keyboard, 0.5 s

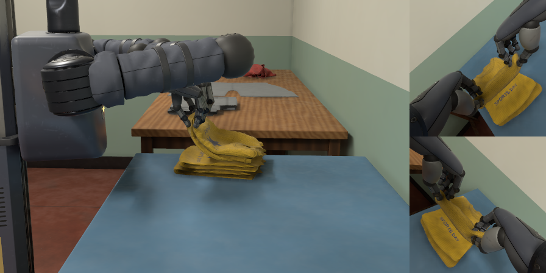R -34 299 1417, 15 99 8, 96 -16 23, 5, tips 17 38 123, 22 57 126, 4 58 125, -13 51 122, -28 53 109. L -17 299 1551, 11 98 -15, -90 16 41, 2, tips 16 -39 123, 21 -57 126, 4 -56 126, -13 -50 121, -28 -52 109. Base. Camera 438, 0 23 97, 100 0 0

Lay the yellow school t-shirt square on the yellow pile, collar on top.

R> a11 f25 w1 x5 L> a11 f25 w1 x2
